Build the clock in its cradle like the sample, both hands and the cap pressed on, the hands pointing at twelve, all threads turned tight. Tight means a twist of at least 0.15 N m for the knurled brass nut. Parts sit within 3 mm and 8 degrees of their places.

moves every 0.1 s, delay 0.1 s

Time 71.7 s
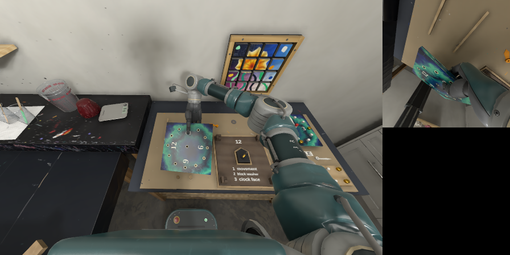C554 R496623332490518402501598518005t517551621i520572625m504570624r488569621l473570609e556576316 E500554

R539501491498519502500t502524485i500480495l500499500
R538502491497519502500
R538501491497519502500e548501472
R538502491497519502500
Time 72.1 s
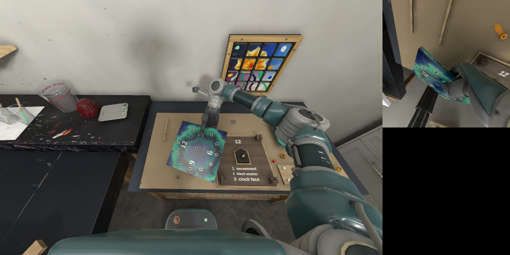C554 R510624329464515408502599515005t517551621i520572625m504570624r488569621l472569609e578579307 E500554

R539502490497519502500
R538502490497519502500
R538501490498519502500
R538501490498519502500
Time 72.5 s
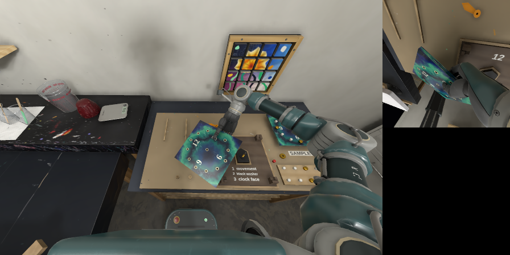C554 R525625326440511421503599511005t517551621i521572625m504570624r488569621l473569609e596579293 E500554

R538502490497519502500
R538502490497519502500
R538502490497519502500t501524485
R537501490498519502500
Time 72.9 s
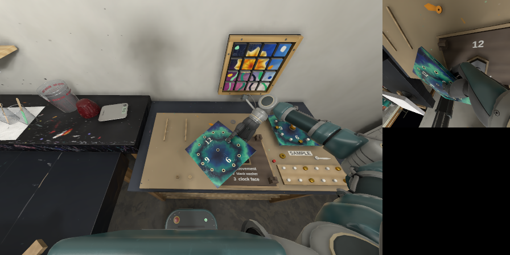C554 R542626323418506443503600506005t517551621i521572625m504570624r488569621l473569609e611575273 E500554

R537502490498519502500
R537502489498518503500
R537502489499519503500
R536502490500519503500
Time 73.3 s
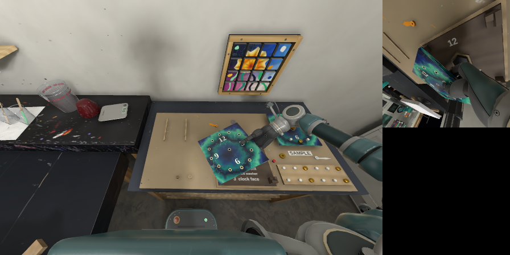C554 R558627320406502467501600504005t517551621i521572625m504570624r488569621l473569609e619570258 E500554

R534502490500518503500
R531503491500516503500
R526502492499513502500
R520501493499511502500
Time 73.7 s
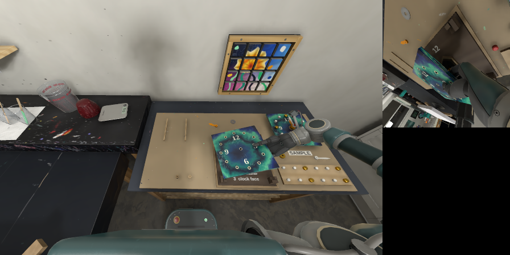C554 R569628319401499488499600504005t517551621i521572625m504570624r488569621l473569609e621565249 E500554

R514501495500508501500
R509501496500506501500
R505499498
hold
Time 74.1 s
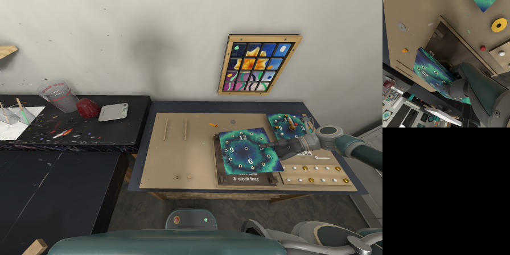C554 R575629317400498499498600503005t517551621i521572625m504570624r488569621l473569609e622561244 E500554

hold
Rt500525485r499499500
hold
hold
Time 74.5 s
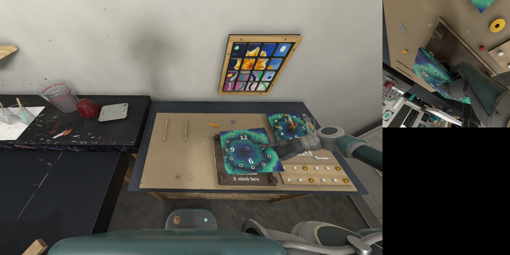C554 R576629317400498499498600503005t517551621i520572625m504570624r487569621l473569609e622561244 E500554

R498502496504500499500
R498504494506500497500
R498505494506500496500
R498503496505500497500
